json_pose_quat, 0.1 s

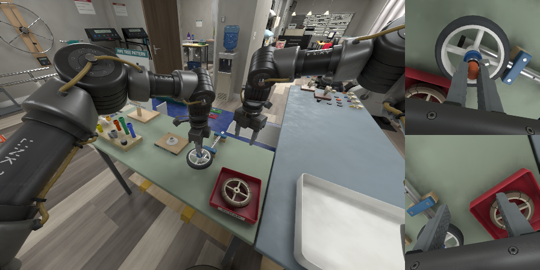R 556 -203 186, 1 0 -100, -77 -64 -1, 62. L 556 -13 138, 1 0 -100, 94 -34 1, 14. Base. Head -3 39. Camera 133 -4 553, 78 -4 -63, -5 -100 0
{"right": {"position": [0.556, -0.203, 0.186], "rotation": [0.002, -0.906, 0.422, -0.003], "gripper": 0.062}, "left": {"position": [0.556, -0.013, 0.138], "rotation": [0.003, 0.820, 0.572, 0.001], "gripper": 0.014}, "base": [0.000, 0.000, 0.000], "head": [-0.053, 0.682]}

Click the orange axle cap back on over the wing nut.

{"right": {"position": [0.558, -0.203, 0.185], "rotation": [0.002, -0.906, 0.422, -0.002]}, "left": {"position": [0.557, -0.013, 0.124], "rotation": [0.000, 0.821, 0.572, -0.001], "gripper": 0.000}}
